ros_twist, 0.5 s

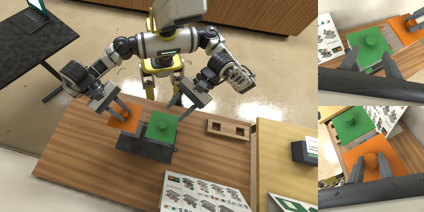R 420 -232 426, 47 53 -70, 74 -67 0, 29. L 452 -45 452, 38 -69 -62, -87 -49 1, 52. Base. Camera 619 -130 933, -38 6 -92, 16 99 -1

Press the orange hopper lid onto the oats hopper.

right_twist: {linear: {x: 0.000, y: 0.000, z: -0.042}, angular: {x: 0.00, y: 0.00, z: 0.00}}
right_gripper: {position: 0.018}
left_twist: {linear: {x: 0.000, y: 0.000, z: 0.000}, angular: {x: 0.00, y: 0.00, z: 0.00}}
left_gripper: {position: 0.052}
cmd_vel: {linear: {x: 0.000, y: 0.000}, angular: {z: 0.000}}
